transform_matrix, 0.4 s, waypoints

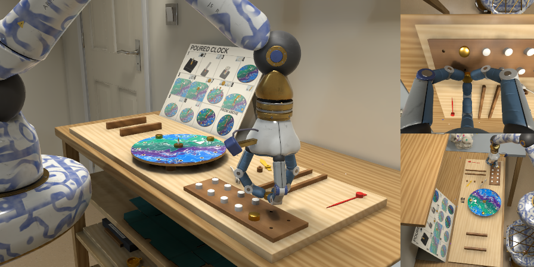R 425 -337 49, 0 0 -100, 50 87 0, 14, tips 0 -15 132, 14 8 132, -13 8 132. Base. Camera -52 -783 355, 57 78 -28, 81 -59 -1
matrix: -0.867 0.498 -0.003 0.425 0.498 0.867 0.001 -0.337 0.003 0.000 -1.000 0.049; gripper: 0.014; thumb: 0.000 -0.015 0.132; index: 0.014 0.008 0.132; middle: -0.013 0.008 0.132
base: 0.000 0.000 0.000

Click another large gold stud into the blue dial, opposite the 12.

matrix: -0.867 0.498 -0.005 0.402 0.498 0.867 0.003 -0.187 0.006 0.001 -1.000 0.067; gripper: 0.000; thumb: 0.000 0.000 0.121; index: -0.007 -0.004 0.114; middle: 0.007 -0.004 0.114
